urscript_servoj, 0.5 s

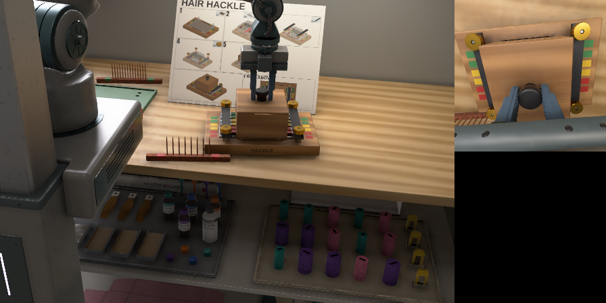R joints 10 56 -44 100 51 47 91, 452 -347 120, -1 0 -100, 16 -99 -1, 31. Torso joints 585. Base. Camera -883 -466 716, 86 13 -49, 16 -99 2
servoj([0.1831, 0.9741, -0.7694, 1.7476, 0.8935, 0.8243, 1.5907])
rq_move(184)
set_torso([0.585])
set_base([0.000, 0.000, 0.0000])

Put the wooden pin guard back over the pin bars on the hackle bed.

servoj([0.1849, 0.9766, -0.7666, 1.7471, 0.8954, 0.8207, 1.5894])
rq_move(128)
set_base([0.000, 0.000, -0.0004])
